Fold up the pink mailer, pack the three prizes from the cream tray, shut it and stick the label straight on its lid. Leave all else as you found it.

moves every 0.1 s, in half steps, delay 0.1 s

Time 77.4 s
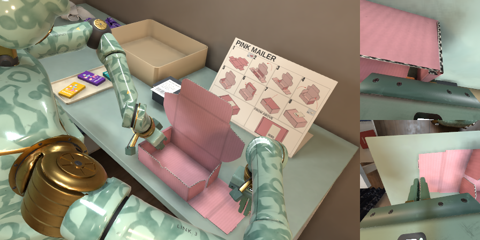C537 R561668373500600500418500558005e540611304 L500676442537585537428501570013e445595474

R515546490500518500500
R507544495500508500500
R503536499
R502526501
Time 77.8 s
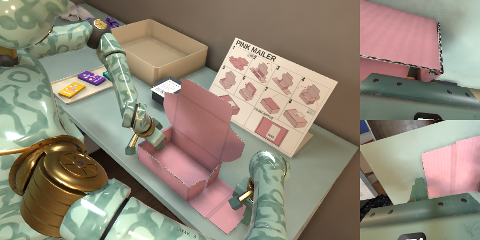C537 R564677370500600499428500569000e539615304 L500676442537585537428501570013e445595474

R502514501
hold
hold
R494504506
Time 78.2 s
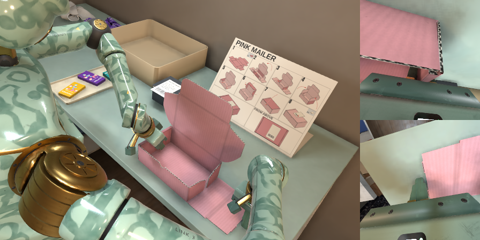C537 R564680370500600500428500569000e538616304 L500676442537585537428501570013e445595474

R490498510
R489488512503500504500
R494476506508500507500
R496464507514500512500
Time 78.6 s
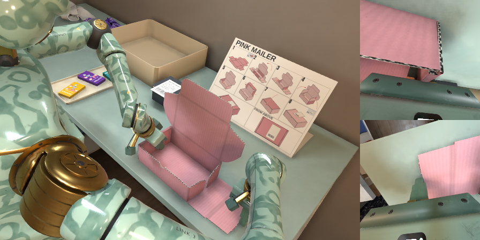C537 R562678371499600501428499570000e538616304 L500676442537585537428501570013e445595474

R491458511519500520500
R487458515525500525500
R481462521527498529500
R473472528529498530500
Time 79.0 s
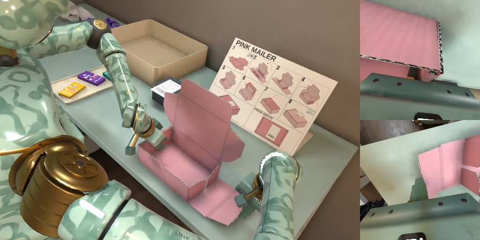C537 R561670373485598515430479568000e538613300 L500676442537585537428501570013e445595474

R467486534529500530500
R462500538529500530500
R460512539527500529500
R459514541520500525500
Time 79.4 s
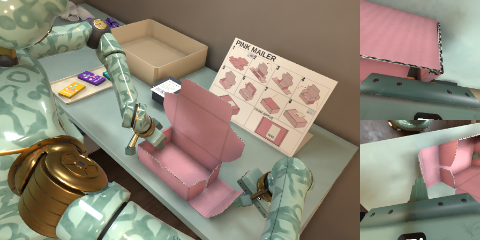C537 R555665379466588534437452561000e537614299 L500676442537585537428501570013e445595474

R464504539515500518500
R467480534510500510500
R470474529504500505540
R481482517502500501540
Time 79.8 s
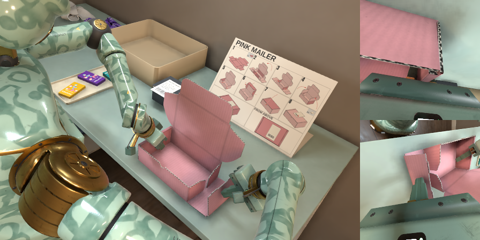C537 R547665386457580542442440555003e537617300 L500676442537585537428501570013e445595474

R493494508500500500540
R500500500500500500524
R502502501
hold
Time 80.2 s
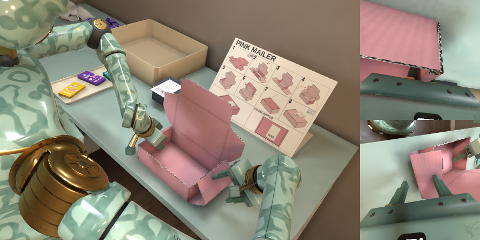C537 R545663388457580542443440555064e537617301 L500676442537585537428501570013e445595474

R498502503
R483504518
R467506534
R458502543497500498500
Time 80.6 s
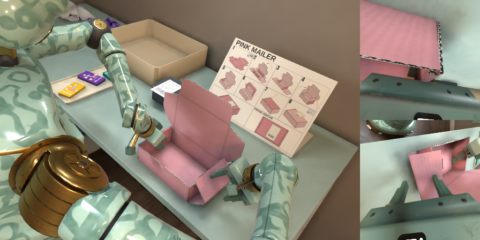C537 R543663390457580542442440555064e537617301 L500676442537585537428501570013e445595474

R456498546494500494494
R454494545492500493500
R459494541493500492500
R477498528492500482500
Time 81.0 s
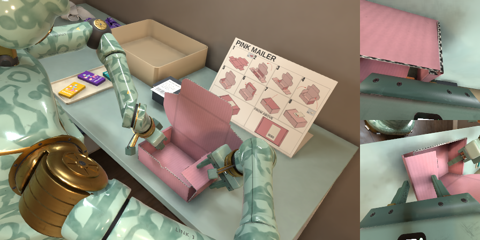C537 R534662399460583539440444558058e538619307 L500676442537585537428501570013e445595474

R494506515490500469497
R503510506491502463500
R508512507495504460500
R509516505497504461500
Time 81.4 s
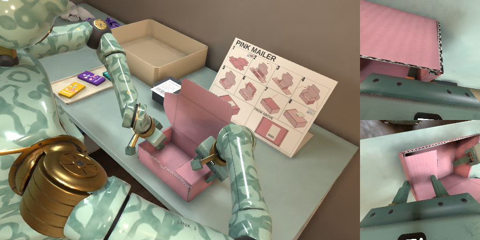C537 R532663402479592534431462561055e539617312 L500676442537585537428501570013e445595474

R510518506497506461494
R511520504497506461500
R513520505497508464495
R514524503499508465500
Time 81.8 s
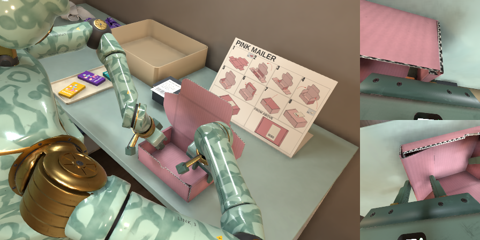C537 R534667403507594532426483565045e539618314 L500676442537585537428501570013e445595474

R515528502500508468493
R515532497501508473500
R516534495504506481497
R516534493501502489500
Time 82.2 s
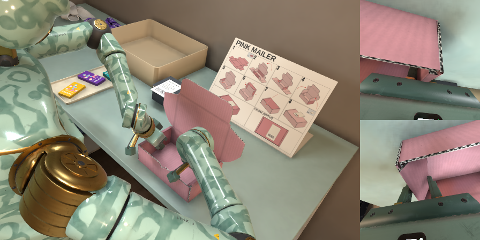C537 R536672403529590532428498569035e538622316 L500676442537585537428501570013e445595474

R514530492500500496495
R512520491
hold
R506502497
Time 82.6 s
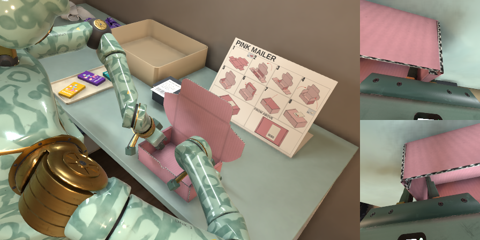C537 R538676402531589533428499569031e537624314 L500676442537585537428500570013e445595473

hold
R506502497498502499477
hold
hold
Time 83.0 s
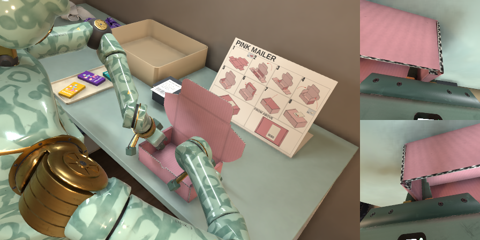C537 R538676402532589533428500570010e537624313 L501676442536585537428500570013e445595473

hold
R503498499
hold
hold
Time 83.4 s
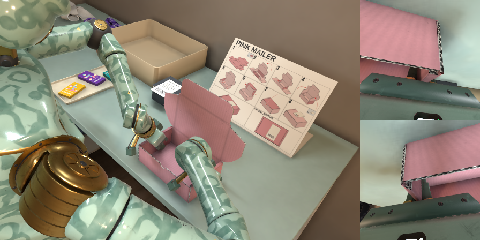C537 R538676402532589533428500570009e537624314 L501676442536585537428500569013e445595473

R503498499
hold
hold
R503502502505498496500
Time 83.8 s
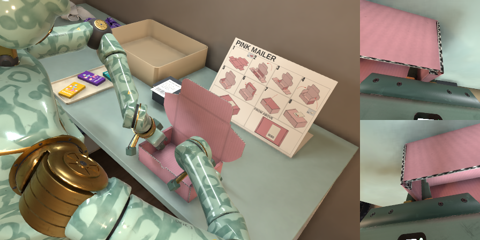C537 R538676402532589532428501570009e537624314 L501676442536585537428500569013e445595473

R507504504509498492500
R507508504512500491500
R507512504510500490500
R507518504
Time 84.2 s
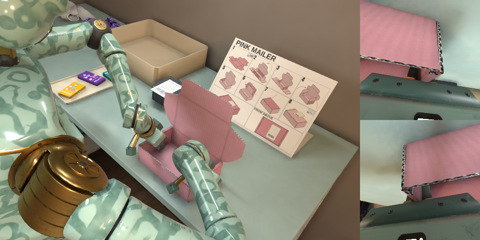C537 R539677402535586536428500570009e536625312 L501676442536585538428500569013e445595473

R505520503
R505522503
hold
hold
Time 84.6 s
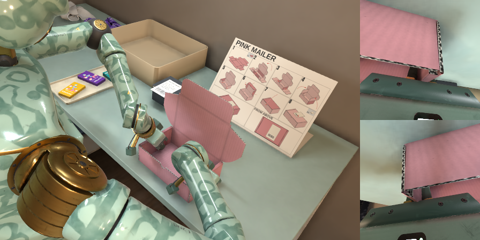C537 R539677402536585537428500569009e536626312 L501676442536585538428500569013e445595473

R505524503
R505526503
hold
hold
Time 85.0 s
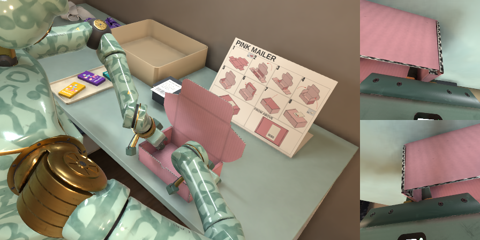C537 R539677402536585537428500569009e536626312 L501676442536585538428500569013e445595473

hold
R505526503505500496503
R505524503
R505520503
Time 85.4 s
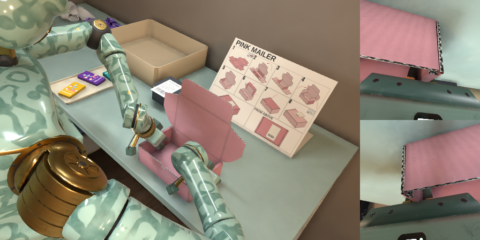C537 R539677402536585538428500570012e536626312 L501676442536585537428500569013e445595473

hold
R505520503
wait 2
R503512502502500497503
R504506500
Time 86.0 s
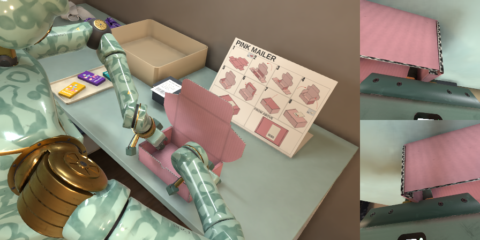C537 R539677402537585538428500569012e536626312 L501676442536585538428500569013e445595473

R505498503
R505496503504500497495
R503496502
hold
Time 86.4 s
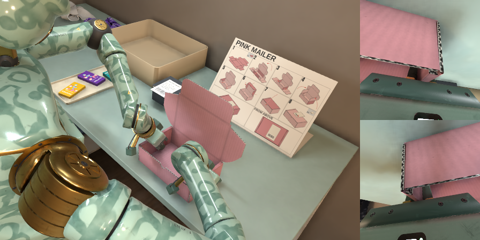C537 R539676403537585538428500569010e536626311 L501676442536585537428500569013e445595473

R502500501501500498500
hold
hold
hold
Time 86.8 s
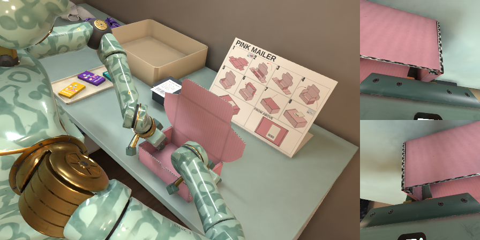C537 R539676403538584539428500569010e536626311 L501676442536585538428500569013e445595473

R502506501
R502510501
R502514501
R503518499
R503520499
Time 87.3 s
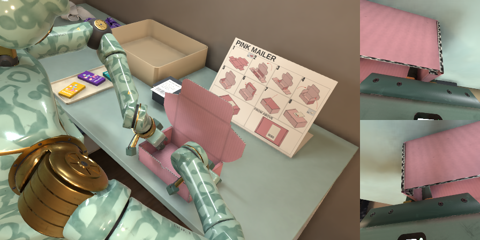C537 R539676403537584539428500569010e536626311 L501676442536585538428500569013e445595473

R503522499
hold
hold
hold
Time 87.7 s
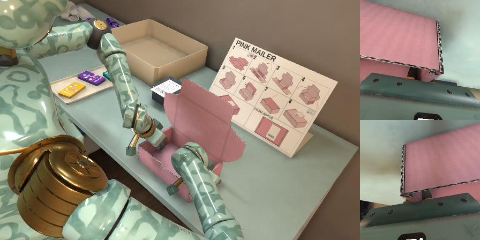C537 R539677403537585538428500569010e535626311 L501676442536585538428500569013e445595473

hold
hold
R505514503502498497512
R508510502
R508500502
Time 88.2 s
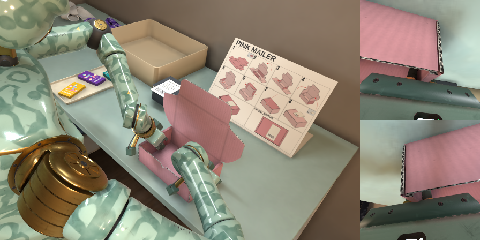C537 R539677402536585538428500569012e536626312 L501676442536585538428500569013e445595473

R508486502501500498500
R503458499493500508500
R493430492484500516500
R492414486477498524500
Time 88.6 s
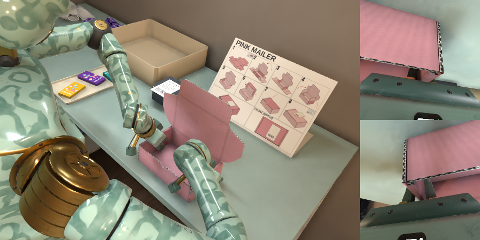C537 R540673402535586536428500569022e537624312 L501676442536585537428500569013e445595473

R498416483476496530500
R520434472480496535500
R541454464487496539492
R556466458493496542500
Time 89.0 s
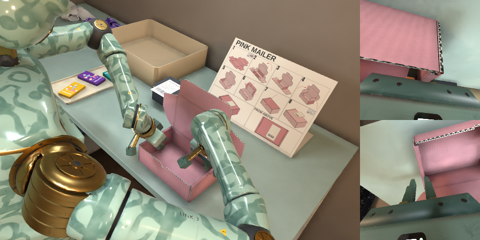C537 R540657398517596523427496568022e541612314 L501676442536585538428500569013e445595473

R561468461497496542494
R566470473498496540500
R570472494500496537495
R574478532504498530500
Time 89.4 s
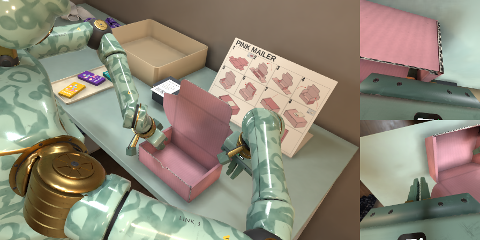C537 R551651391491598520429479567005e542607310 L501676442536585538428500569013e445595473

R570486567507500525500
R543490586508500518500
R507494585507500513500
R469496547
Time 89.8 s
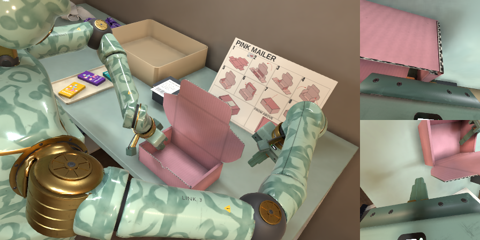C537 R566646401468592524434460564000e544605328 L501676442536585537428500569013e445595473

R443500503501502498500
R436502466506502494500
R440502452509502492500
R445502460511500488500
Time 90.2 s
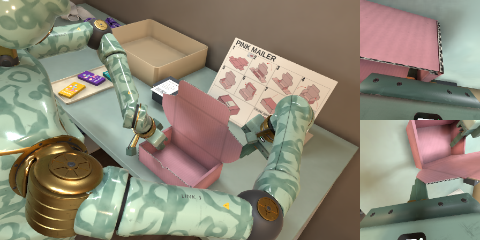C537 R556645404467591527435458563000e543606325 L501676442536585538428500569013e445595473

R447502477514500487500
R445502499518500485500
R446502513521500480500
R452502528519500474500
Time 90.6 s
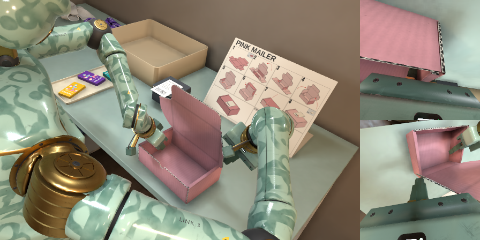C537 R546646399477590537431458559000e542609310 L501676442537585537429501570013e445595473

R461500540514502471500
R470500550511504469500
R477502553509506468500
R486502554509506468500
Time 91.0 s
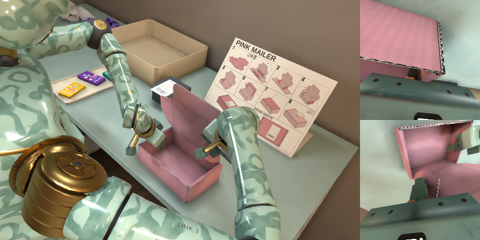C537 R538646406497588547424467556000e541612309 L501676442537585537428501570013e445595473

R495502554508508470500
R505500553508510470500
R510500547509508473500
R508500530505506482500
